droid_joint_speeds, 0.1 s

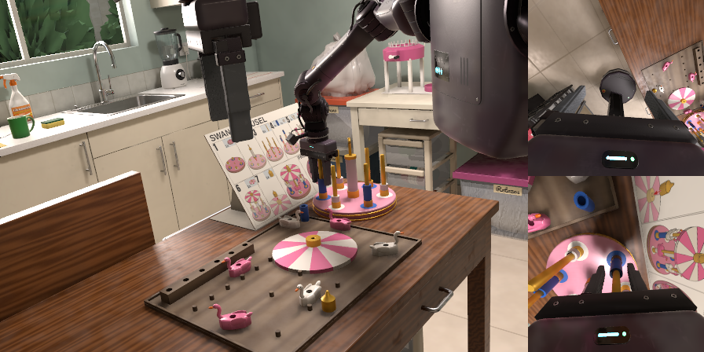R joints 66 90 -112 58 -49 22 33, 237 -721 85, -1 0 -100, 56 -83 0, 41. L joints 149 30 -126 106 -77 47 167, 444 159 478, 0 0 -100, 21 -98 0, 110. Torso joints 806. Base. Camera 423 702 586, -1 -95 -31, -99 6 -13

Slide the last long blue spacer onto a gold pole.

[0.14, 0.04, 0.18, 0.22, -0.25, -0.25, 0.00, 0.63, 0.00, -0.01, 0.00, -0.01, 0.00, 0.00, -0.01, 0.00, 0.000, 0.000, 0.000, 0.00]
